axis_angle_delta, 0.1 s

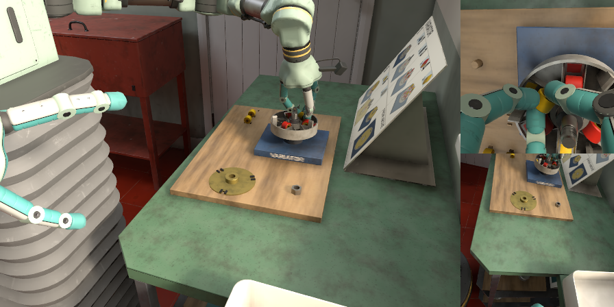R 422 -199 1115, 19 88 -45, 94 -29 -18, 142, tips 0 -82 147, 71 41 147, -71 41 147. L 582 374 920, 13 22 -97, 53 -84 -12, 10, tips 0 16 147, 5 -3 142, -13 -9 146. Base. Camera 719 -473 1323, -31 79 -52, 94 35 -3

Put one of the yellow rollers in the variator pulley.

right position: 0.0 0.0 0.0; rotation: -0.30 0.95 0.04 0.1
left position: -0.2 0.1 1.9; rotation: -0.07 -0.42 -0.90 0.6; gripper: 1.9; thumb: 0.0 0.6 -0.1; index: 0.7 -0.4 0.1; middle: -0.6 -0.2 0.0
base: 0.0 0.0 0.0
